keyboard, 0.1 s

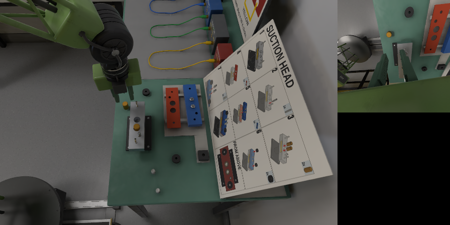R -119 565 354, 0 100 0, 98 0 21, 30. Base. Camera 674, 2 88 48, 100 -2 0

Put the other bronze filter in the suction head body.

> a5 f16 w9
